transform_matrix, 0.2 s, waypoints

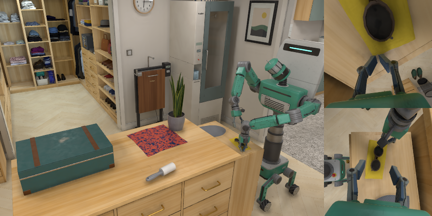R 526 0 486, 13 52 -85, 97 -25 0, 63. L 599 135 346, 0 0 -100, -89 46 0, 8. Base. Camera 2014 1304 1465, -46 -80 -40, -87 50 0
right matrix: 0.217 0.967 0.132 0.526 0.817 -0.254 0.518 0.000 0.534 -0.004 -0.845 0.486; gripper: 0.063
left matrix: -0.460 -0.888 0.002 0.599 -0.888 0.460 0.002 0.135 -0.003 0.000 -1.000 0.346; gripper: 0.008
base: 0.000 0.000 0.000

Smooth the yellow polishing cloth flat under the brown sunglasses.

right matrix: 0.216 0.967 0.134 0.525 0.817 -0.254 0.518 0.000 0.535 -0.002 -0.845 0.486
left matrix: -0.460 -0.888 0.000 0.599 -0.888 0.460 0.001 0.137 -0.001 0.000 -1.000 0.355; gripper: 0.022
